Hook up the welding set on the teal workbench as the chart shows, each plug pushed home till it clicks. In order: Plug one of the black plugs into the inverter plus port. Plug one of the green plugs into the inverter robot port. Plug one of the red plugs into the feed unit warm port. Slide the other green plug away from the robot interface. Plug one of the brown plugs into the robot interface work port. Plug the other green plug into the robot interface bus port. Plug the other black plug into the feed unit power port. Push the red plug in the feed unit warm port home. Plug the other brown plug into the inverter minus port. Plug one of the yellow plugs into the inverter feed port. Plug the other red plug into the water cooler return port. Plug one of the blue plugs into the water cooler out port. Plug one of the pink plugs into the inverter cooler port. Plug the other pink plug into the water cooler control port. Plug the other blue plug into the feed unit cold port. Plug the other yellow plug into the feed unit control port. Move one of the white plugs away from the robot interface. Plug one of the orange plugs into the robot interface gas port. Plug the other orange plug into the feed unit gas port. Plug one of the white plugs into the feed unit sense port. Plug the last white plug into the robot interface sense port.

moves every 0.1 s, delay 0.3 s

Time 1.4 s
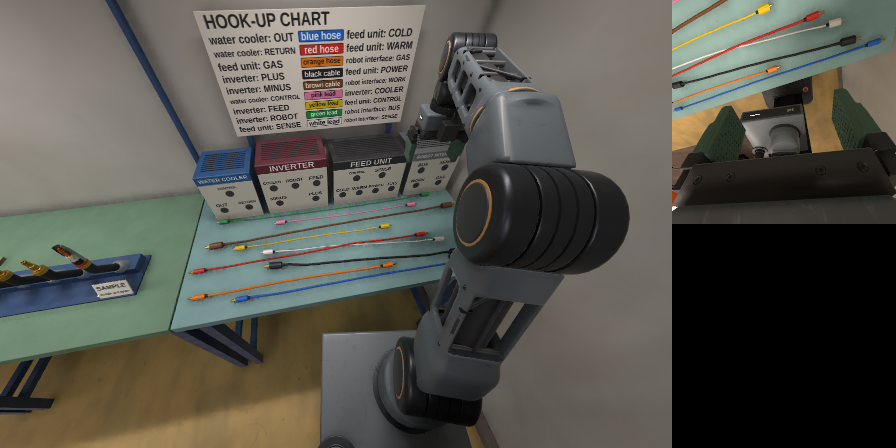C550 R556578369500600499600500503094e543539285

hold
B500500504
B500500515
B500500531
R499500500 B500500546
B499500558
R499500500 B499500565
B500500569
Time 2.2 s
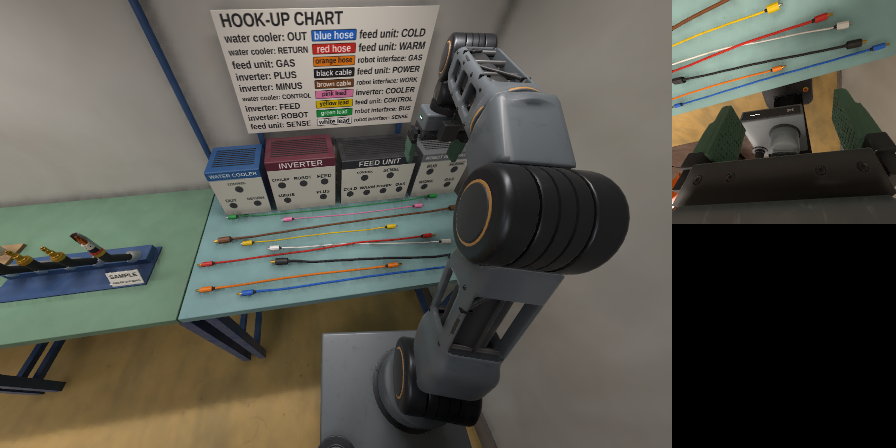C550 R556578369500600499600500503094e544539285

B500500571
B499500568
B499500564
B500500555
B500500543
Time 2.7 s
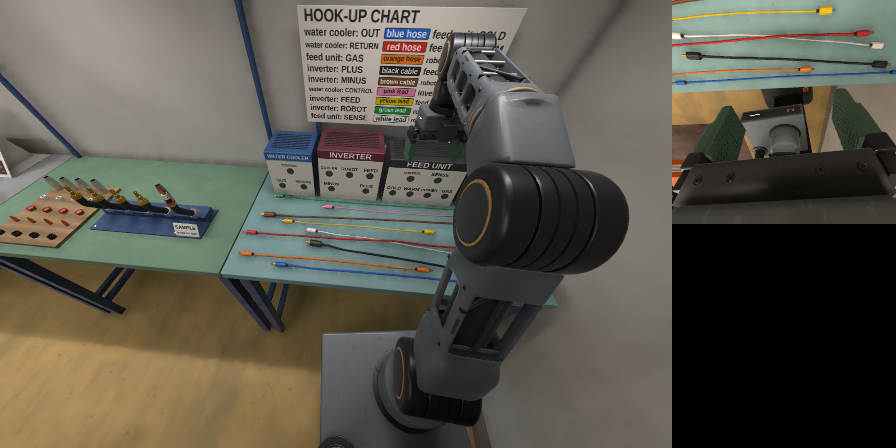C550 R555578369500600499600500503094e544539285

B500500529
B500500514
R501500500 B503500496
B511500478
R502500501 B520499460
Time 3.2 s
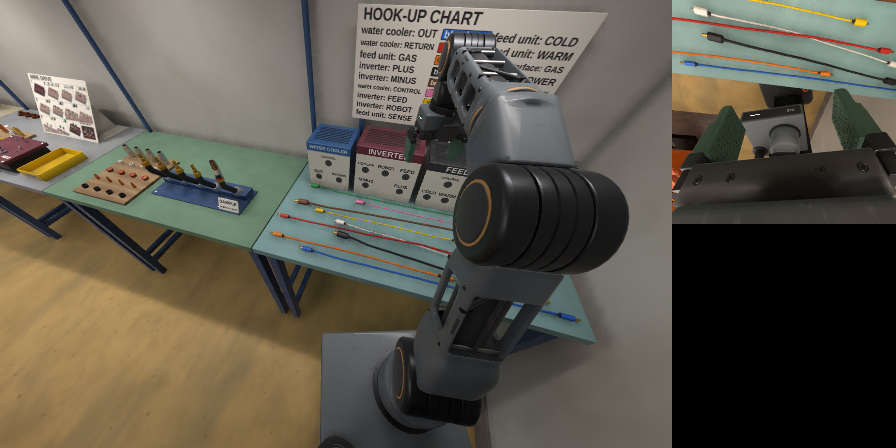C550 R555578369500600499600500503094e543539286

B527499447
B532498439
B534498436
B532498440
B526499452
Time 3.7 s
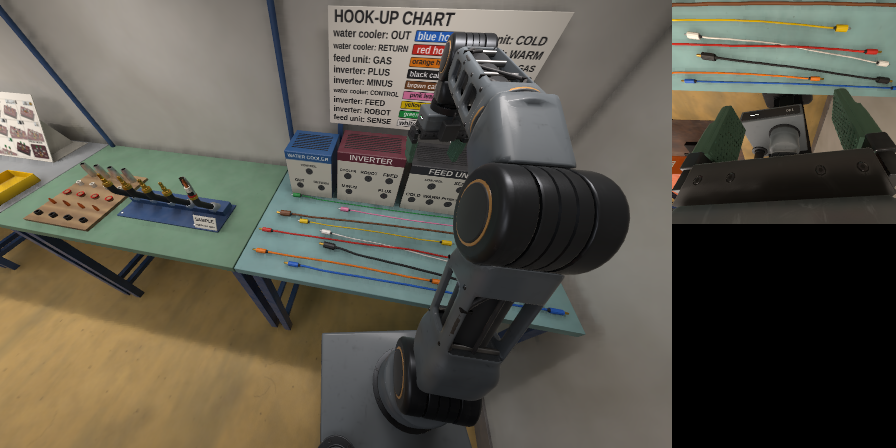C550 R556578369500600499600500503094e542539284

B519499466
B511500482
hold
R499500499
hold
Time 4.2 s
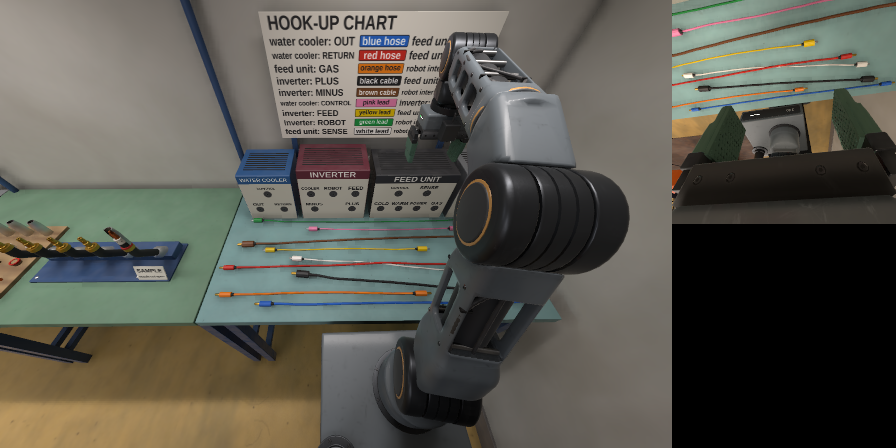C550 R556578369500600499600500503094e543539285

hold
hold
hold
R500503500
R500510500e500509500
R500517500e500518500
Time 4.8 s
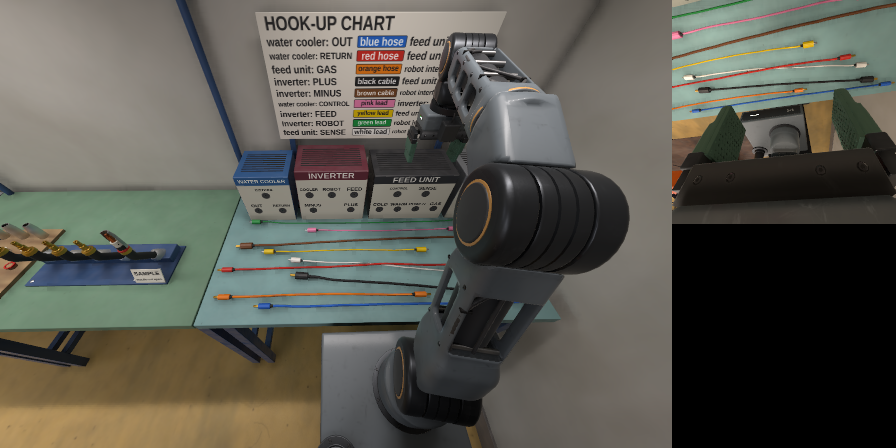C550 R556578369500600499600500503094e543539285

R500519500e500522500
R500515500e500518500
R500509500e500510500
hold
hold
